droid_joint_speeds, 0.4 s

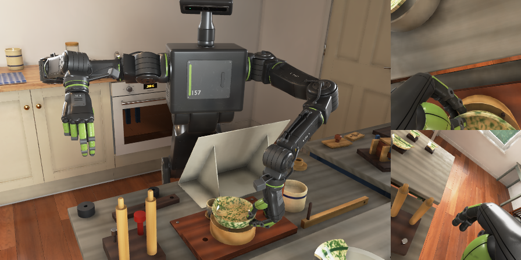R joints 125 93 -110 118 -96 70 -160, 412 -403 1099, -1 -1 -100, 99 13 -1, 72, tips 15 3 125, 24 90 126, 6 90 125, -10 40 66, -21 39 60. L joints 85 20 -112 74 96 -68 97, 488 58 859, -49 -44 -76, -53 -54 65, 1, tips 15 -37 125, 23 -53 125, 6 -54 125, -10 -43 56, -22 -42 51. Torso joints 467. Base. Camera 1284 -286 1483, -91 18 -37, 19 98 3

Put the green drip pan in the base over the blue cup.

[0.00, 0.00, 0.00, 0.00, 0.00, 0.00, 0.00, 0.25, 0.000, 0.000, 0.000, 0.000, 0.000, 0.000, 0.000, 0.000, 0.000, 0.000, 0.000, 0.000, 0.000, 0.000, 0.000, -0.04, -0.01, 0.00, -0.03, -0.02, 0.03, -0.01, 1.00, 0.000, 0.000, 0.000, 0.000, 0.000, 0.000, 0.000, 0.000, 0.000, 0.000, 0.000, 0.000, 0.000, 0.000, 0.000, 0.000, 0.000, 0.000, 0.000]
